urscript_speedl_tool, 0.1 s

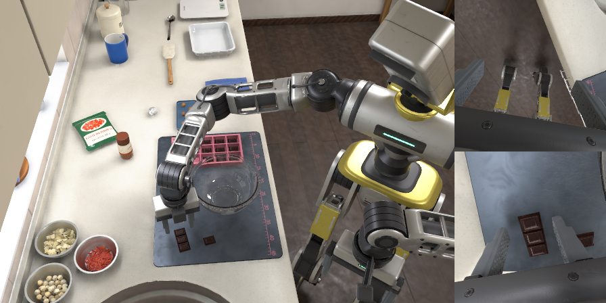R -128 972 631, 0 100 0, 95 0 30, 55. L 250 783 375, 0 100 0, -83 0 56, 110. Base. Camera 1011, 0 73 68, 100 0 0

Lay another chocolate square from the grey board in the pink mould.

speedl(in_tool([0.000, 0.000, 0.000, 0.00, 0.00, 0.00]), a=5) # right
rq_move(135) # right
speedl(in_tool([0.000, 0.000, 0.000, 0.00, 0.00, 0.00]), a=5) # left
rq_move(0) # left
set_base([0.000, 0.000, 0.00])
